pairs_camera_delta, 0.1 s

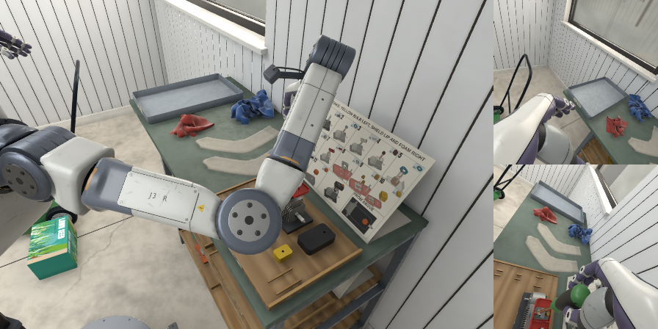R 117 -100 732, 0 78 63, -16 -62 77, 24, tips 15 28 124, 24 68 125, 6 66 125, -10 40 64, -21 39 57. L -704 -350 909, 76 45 46, 19 54 -82, 96, tips 15 12 123, 21 -106 124, 4 -106 125, -13 -107 122, -28 -104 102. Camera 739, 0 -78 -63

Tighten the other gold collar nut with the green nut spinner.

R: position x=+0 y=-2 z=+1 rotation rx=+0.0 ry=+25.2 rz=+20.5 grip=-15 thumb thumb_x=+2 thumb_y=+13 thumb_z=-3 index index_x=-1 index_y=-7 index_z=-2 middle middle_x=-1 middle_y=-8 middle_z=-3 ring ring_x=+0 ring_y=+0 ring_z=-3 little little_x=+1 little_y=+0 little_z=-2 | L: position x=-1 y=+0 z=+2 rotation rx=-0.1 ry=+0.0 rz=-0.1
